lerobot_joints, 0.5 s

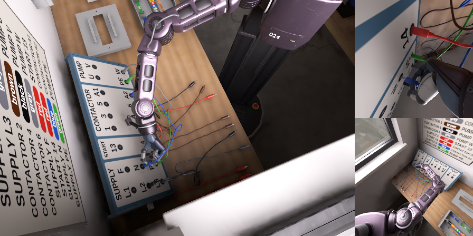R joints 65 56 -86 68 147 -21 164, 655 -300 128, 99 7 -11, -13 74 -66, 1, tips 14 30 91, 15 48 92, 5 37 53, -8 36 47, -18 35 43. Torso joints 744. Base. Camera 750 -201 958, -33 -7 -94, -32 95 4
{"j1.pos": 64.7, "j2.pos": 55.5, "j3.pos": -86.3, "j4.pos": 67.5, "j5.pos": 147.5, "j6.pos": -21.4, "j7.pos": 164.5, "grip.pos": 1, "thumb_x.pos": 13.8, "thumb_y.pos": 29.6, "thumb_z.pos": 90.5, "index_x.pos": 15.3, "index_y.pos": 48.2, "index_z.pos": 92.4, "middle_x.pos": 5.1, "middle_y.pos": 37.4, "middle_z.pos": 52.9, "ring_x.pos": -8.4, "ring_y.pos": 36.2, "ring_z.pos": 46.5, "little_x.pos": -18.2, "little_y.pos": 35.1, "little_z.pos": 42.7, "t1.pos": 744.5, "forward.pos": 0.0, "left.pos": 0.0, "turn_left.pos": 0.0}

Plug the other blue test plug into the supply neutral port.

{"j1.pos": 64.5, "j2.pos": 55.5, "j3.pos": -86.2, "j4.pos": 67.3, "j5.pos": 147.6, "j6.pos": -21.5, "j7.pos": 164.4, "grip.pos": 0, "thumb_x.pos": 18.5, "thumb_y.pos": 54.5, "thumb_z.pos": 71.5, "index_x.pos": 21.2, "index_y.pos": 23.1, "index_z.pos": 71.3, "middle_x.pos": 5.1, "middle_y.pos": 37.4, "middle_z.pos": 52.9, "ring_x.pos": -8.5, "ring_y.pos": 35.6, "ring_z.pos": 46.8, "little_x.pos": -17.7, "little_y.pos": 34.3, "little_z.pos": 42.6, "t1.pos": 744.4, "forward.pos": 0.0, "left.pos": 0.0, "turn_left.pos": 0.0}
